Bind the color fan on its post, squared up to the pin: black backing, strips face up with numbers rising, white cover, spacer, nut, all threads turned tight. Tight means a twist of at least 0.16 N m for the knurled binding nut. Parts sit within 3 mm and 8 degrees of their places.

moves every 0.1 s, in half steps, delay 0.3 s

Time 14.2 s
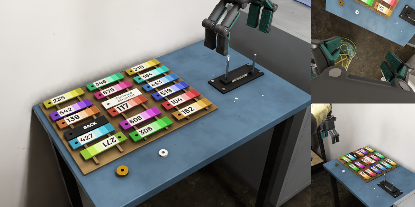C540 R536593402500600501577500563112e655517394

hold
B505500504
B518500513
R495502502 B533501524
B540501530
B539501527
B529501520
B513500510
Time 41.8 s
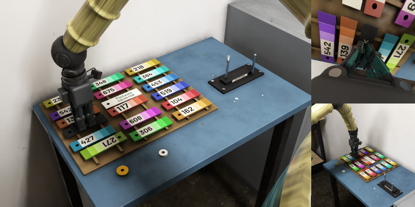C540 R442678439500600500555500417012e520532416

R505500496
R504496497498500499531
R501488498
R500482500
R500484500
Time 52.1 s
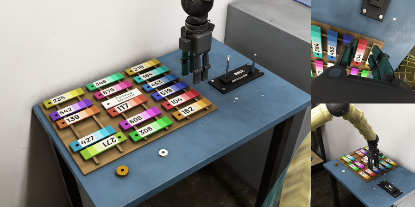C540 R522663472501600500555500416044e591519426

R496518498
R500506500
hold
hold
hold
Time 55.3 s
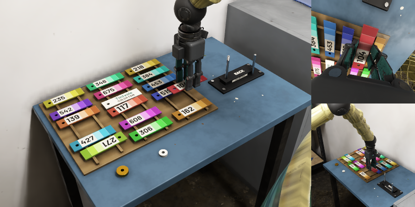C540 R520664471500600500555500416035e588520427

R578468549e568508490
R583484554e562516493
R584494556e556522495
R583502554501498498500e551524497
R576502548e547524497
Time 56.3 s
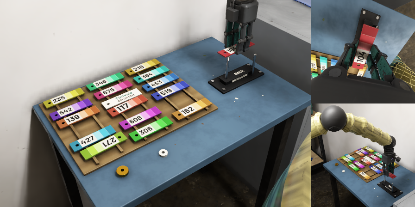C540 R561652497500600499557499418035e624525421

hold
hold
hold
hold
hold
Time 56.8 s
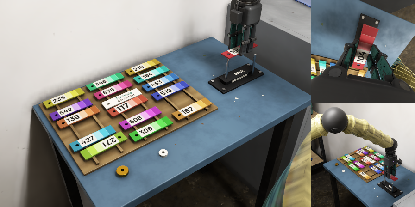C540 R563654498500600500557500418035e625526422

R500500500
R502504501
R502508501
R500518500e499514506
R499534497e496522512
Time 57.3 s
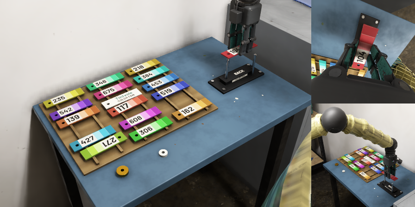C540 R563654498500600500557500418035e625526422

R499556497e489528517
R498574499e481538524
R499578497500502500500e479538523
R500564496502504501500e482530518
R499538497502504501500e490520511
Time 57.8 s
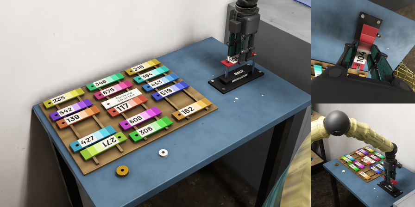C540 R563665498500600500557500418036e623531425

R499516497
hold
hold
hold
R499500497500500500510
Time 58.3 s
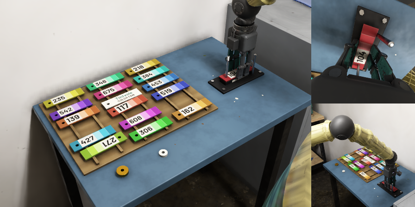C540 R564677498500600500555500416035e619538429

R499500497500500500505
hold
R500498500
hold
hold
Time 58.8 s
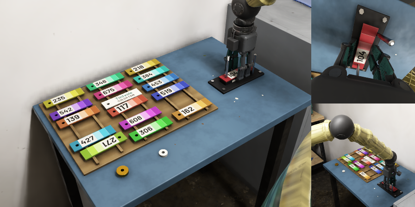C540 R563678498501600500555500416046e619538429

hold
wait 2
R501496498
R501482498
R498462499
R498434499e518470482
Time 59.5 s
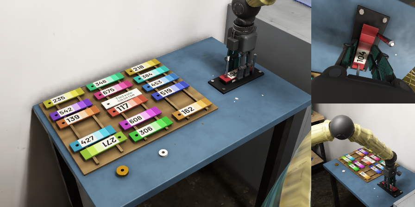C540 R564677498500600500555500416041e619538429

R497410496e527458473
R490404493e518454473
R476416490e501458480
R454444481498500499472e482466491
R428476470e458476503
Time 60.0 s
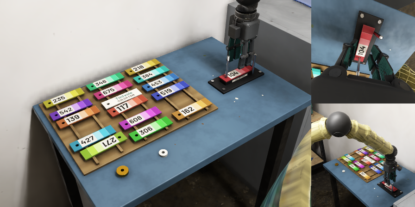C540 R563661498500600500555500416041e624528423

R411500463e438484511
R404512460500498500500e429490515
R402516459e427492515
R404516460e426494514
R404518460500498500500e424496513
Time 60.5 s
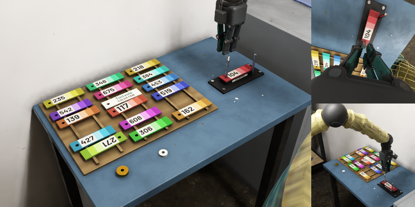C540 R549652492500600500555500416013e615522423

R402516459e423498510
R402514459e419500508
R401514461499498502500e419500506
R403516462e419504504
R404518460e419506501
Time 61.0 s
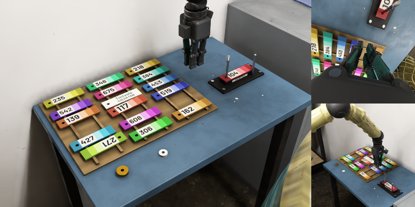C540 R522657481501600500556499417013e593520426

R402516459e420508499
R402514459502498501500e419510497
R406518461e420514495
R408526464
R425534471499498502500
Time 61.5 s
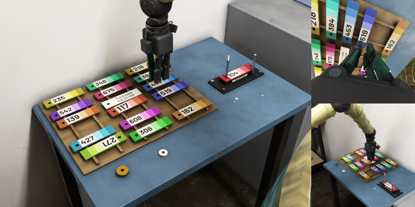C540 R494662470501600500557499418013e570521427

R454542481
R480536490
R495522497
R500508500
hold
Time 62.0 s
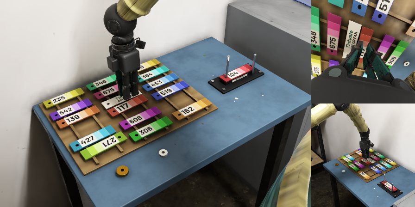C540 R472670461501600500558499419013e549527426

R500500500
R500500500
hold
hold
R499508497e500510504
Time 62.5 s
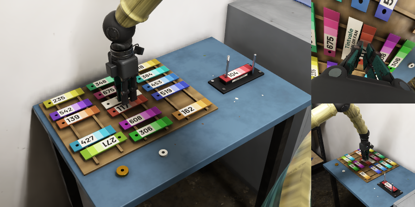C540 R472673461500600500558500419013e547529426

R498518499e497516505
R500520500e494514504
R500516500e494510504
R501510498e496508503
R501506498
R504504493
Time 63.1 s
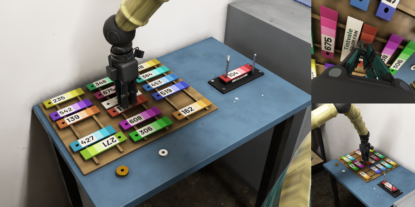C540 R472677461500600500558500419013e547531427

R509504487
R511504483
R511502483
R507500490
R502496496500500500530
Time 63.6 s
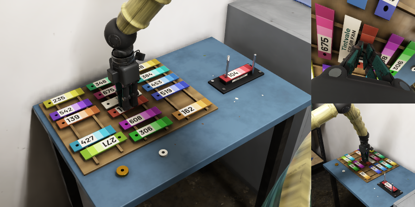C540 R473678460500600500558500419013e546531427

R498488499
R498482499
R501484498
R501488498
hold
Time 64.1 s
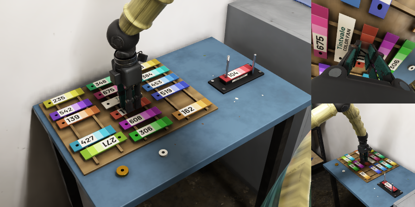C540 R474677458500600500558500419034e547529426

hold
hold
R501506498e504510506
R501514498
R500518500
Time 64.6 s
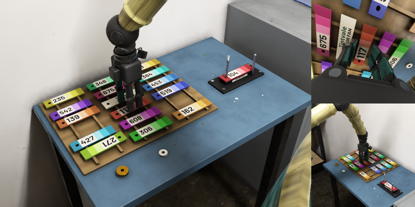C540 R474675458500600500558500419043e548527425

R500516500
R499512497
R499506497
R500502500
hold
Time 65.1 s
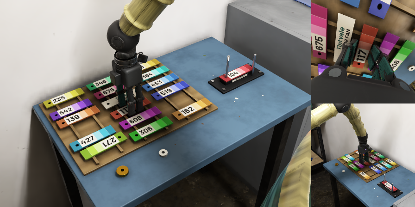C540 R474678458500600500558500419043e547530426

hold
hold
R498498499500500500488
hold
hold
R501500498
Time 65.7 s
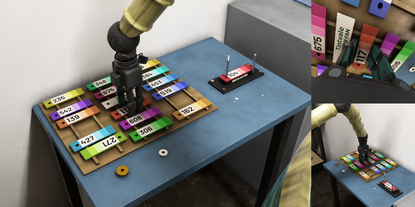C540 R474679458500600500558500419042e547530426

R501490498
R502474501500500500494
R511460505
R529454510e543474500
R550456521e561476504
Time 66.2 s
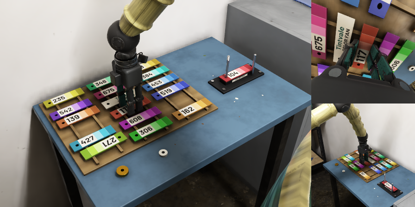C540 R474678458500600500558500419035e547530426

R573462533498502499500e573478506
R584466538e580480505
R588468538e584482503
R588466538e585486501
R588466538e585486496
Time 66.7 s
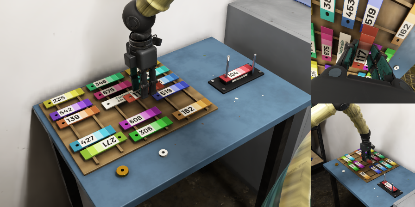C540 R487666464500600500558500418035e560523426

R590466539e583488495
R589466541e582492493
R589468541e581494492
R587472540e579498491
R589476541e575502489
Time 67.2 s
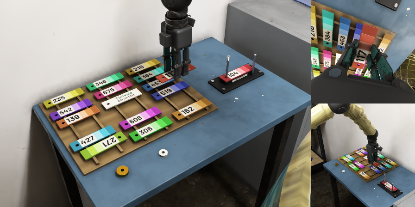C540 R512657475500600500558500418035e584519426

R591484542501502498500e573508490
R593490543e570512491
R594496544e565516491
R592500540e561520491
R584500538e554520492
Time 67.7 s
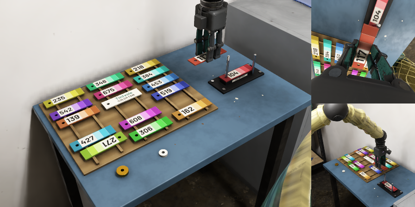C540 R538651487500600500557500418035e607519424

R569504531
R550512521
R528512512
R509510505
R498504499
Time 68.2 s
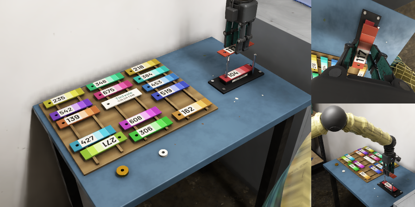C540 R561652497500600500557499418035e623525422

R497500496
R497500496
hold
hold
hold
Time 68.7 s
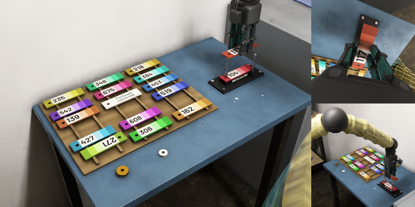C540 R563654498501600500557499418035e624526422

hold
R502506501
R500514500499500502500
R499526497e503518508
R499542497e495524513
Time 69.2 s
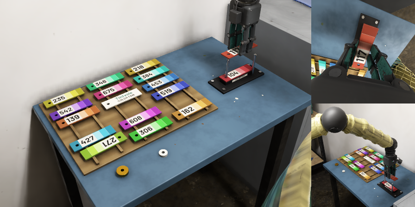C540 R563654498501600500557499418035e624526422

R499562497e486530520
R498576499502502501500e482536522
R499566497502504501500e484532519
R500548496502504501500e486524513
R499524497e492512507
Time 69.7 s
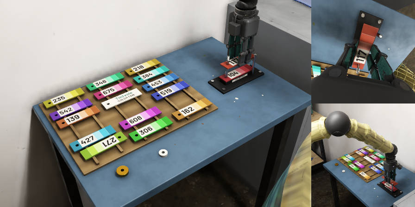C540 R563667498500600499557499418036e622532425

R499508497e498506504
R497502496500500500500e502504501
Re504506500
hold
hold
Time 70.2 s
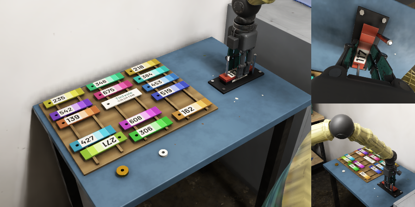C540 R563676498500600500555500416035e619537429

R500500500500500500500
hold
hold
hold
hold
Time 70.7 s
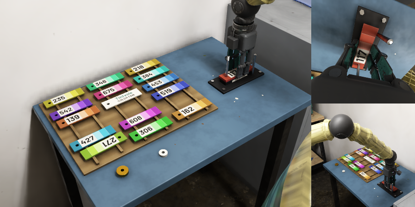C540 R563676498501600500555500416035e619537429

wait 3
R500498500500500500510
R499498497500500500505
R499500497499500502500
R499498497
R501496498
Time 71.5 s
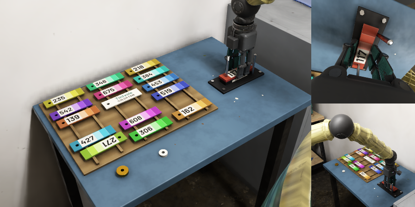C540 R563676498501600500555500416046e619537429

R498480499
R498458499
R498430499e519466480
R497406496500500500472e527458473
R487406491e515456474
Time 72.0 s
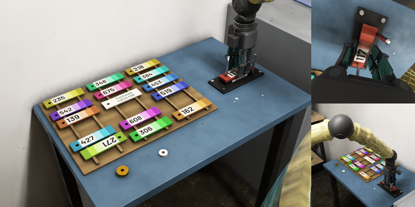C540 R563674498500600500555500416041e620537428

R467422485e496460482
R442452477e471468494
R420482468e447476507
R406502463e435484514
R401508461e429490515
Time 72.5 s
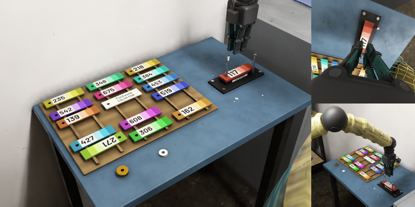C540 R559652496500600500555501416013e623525422

R399510460e426492514
R403512462e422494512
R402514463e420496511
R398512461e421498509
R399510460e420500506
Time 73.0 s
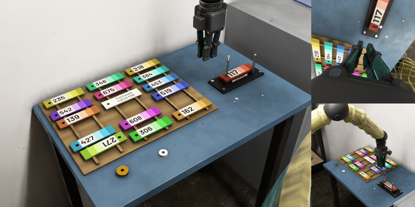C540 R532653486501600500555500416013e605520424

R401510461500500500500e419500504
R401510461e419502501
R401512461e418504498
R400512462e419508497
R400510462e420510495
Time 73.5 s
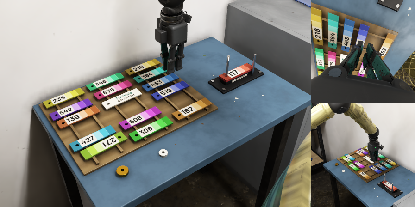C540 R505657476501600500555499416013e582519426

R401510461e419510492
R403512462e420514490
R400512462e420516489
R400512462e420518486
R400512462e421520484
